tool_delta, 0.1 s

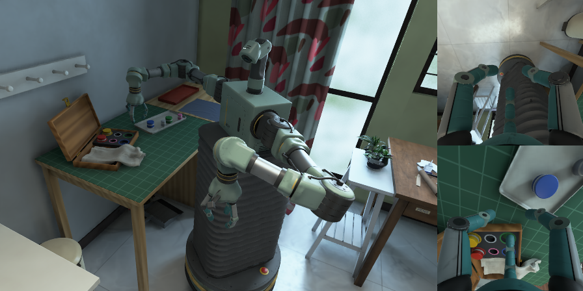R -402 733 1471, -4 100 0, 82 3 -57, 59, tips 0 -37 147, 33 19 147, -32 19 147. L 65 642 652, 0 100 0, -100 0 -5, 48, tips 0 32 146, 28 -16 147, -28 -16 147. Base. Camera 817, 4 51 86, 100 -8 0

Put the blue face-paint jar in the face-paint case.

R569525503497502488499t500500500i500500500m500500500 L500500500500500500501t500500500i500500500m500500500 B500500500
